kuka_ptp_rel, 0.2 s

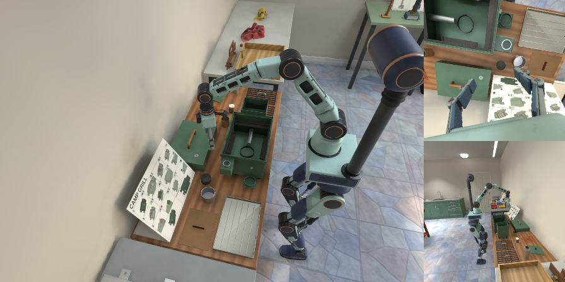R joints -2 33 10 84 -7 64 -10, 574 81 309, -1 -1 -100, -40 92 -1, 102. Torso joints 398. Base. Camera 301 971 1304, 19 -65 -74, -97 -23 -5

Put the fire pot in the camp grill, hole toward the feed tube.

PTP_REL {A1 -3.56, A2 3.25, A3 0.40, A4 1.90, A5 -1.32, A6 -5.31, A7 2.42}
